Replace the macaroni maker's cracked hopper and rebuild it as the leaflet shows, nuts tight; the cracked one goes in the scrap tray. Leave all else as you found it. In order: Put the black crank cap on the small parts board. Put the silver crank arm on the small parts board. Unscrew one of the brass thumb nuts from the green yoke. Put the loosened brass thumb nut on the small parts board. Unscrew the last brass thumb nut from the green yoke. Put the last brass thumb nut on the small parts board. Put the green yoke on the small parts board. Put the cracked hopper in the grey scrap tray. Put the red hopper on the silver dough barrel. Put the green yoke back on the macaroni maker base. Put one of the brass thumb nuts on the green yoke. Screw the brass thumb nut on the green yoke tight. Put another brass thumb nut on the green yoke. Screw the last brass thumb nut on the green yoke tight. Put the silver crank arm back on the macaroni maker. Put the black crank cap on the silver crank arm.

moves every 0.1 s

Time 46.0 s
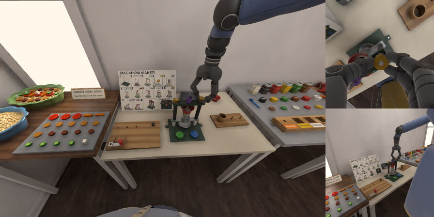C542 R552586369500600500587499451019t500479676i515521678m485520677e633464302 E508542

R498498498500450500500
R498498498501450500500
R499498498501450500500e496493495
R499498498500450500500
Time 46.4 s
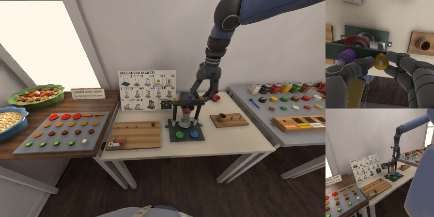C542 R552586368500600500597500522019t500479676i515521678m485520677e630460300 E508542

R499498498500450500500
R499498498500450500500e495493494
R500498498501452500500t500508497
R499497499501468499500t500504499i500497499m500498499
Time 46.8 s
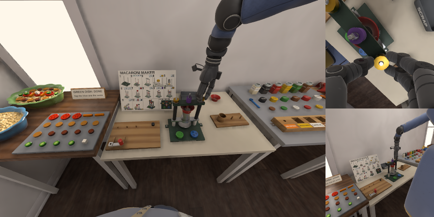C542 R553586368500600500560500580019t500479676i515521678m485520677e628456297 E508542

R499497499500487500500t500499500i500501500m500501500
Rt500498500i500502500m500502500
R499497499t500497500i500503500m500503500
Rt500497500i500504500m500504500
